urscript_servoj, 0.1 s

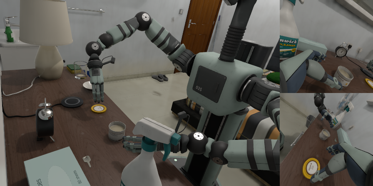R joints 138 35 14 86 -4 -53 -78, 528 -243 885, -10 4 -99, 35 94 0, 81, tips 13 -10 103, 18 89 104, 3 90 105, -11 90 102. L joints 93 51 55 121 -27 30 -25, 522 42 872, 25 -93 -28, -97 -24 -8, 81, tips 13 10 103, 18 -89 104, 3 -89 105, -11 -90 102. Torso joints 593. Camera 837 438 1281, -55 -71 -44, -82 55 14
servoj([2.4006, 0.6101, 0.2385, 1.4953, -0.0755, -0.9192, -1.3572]) # right
rq_move(0) # right
set_thumb([0.013, -0.010, 0.103]) # right
set_index([0.018, 0.089, 0.104]) # right
set_middle([0.003, 0.090, 0.105]) # right
set_ring([-0.011, 0.090, 0.102]) # right
servoj([1.6259, 0.8918, 0.9548, 2.1203, -0.4671, 0.5196, -0.4409]) # left
rq_move(0) # left
set_thumb([0.013, 0.010, 0.103]) # left
set_index([0.018, -0.089, 0.104]) # left
set_middle([0.003, -0.089, 0.105]) # left
set_ring([-0.011, -0.090, 0.102]) # left
set_torso([0.593])

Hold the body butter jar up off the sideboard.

servoj([2.3713, 0.6169, 0.2271, 1.5062, -0.0894, -0.8870, -1.3767]) # right
servoj([1.5730, 0.8153, 0.9592, 2.0739, -0.5178, 0.5499, -0.4649]) # left
